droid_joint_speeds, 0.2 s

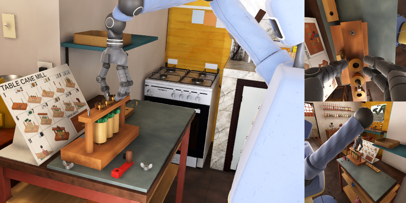R joints 133 12 -110 101 -65 42 2, 666 109 213, -5 8 -100, -100 -1 5, 36, tips 0 -30 176, 15 28 177, -15 29 178. Torso joints 509. Base. Camera -29 1018 573, 47 -82 -32, -85 -52 6

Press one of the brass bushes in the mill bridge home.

[0.06, 0.00, 0.02, -0.06, -0.06, 0.08, -0.06, 0.76, 0.000, -0.006, 0.000, 0.000, 0.000, 0.000, 0.000, 0.000, 0.000, 0.000, 0.000, 0.000, 0.00]
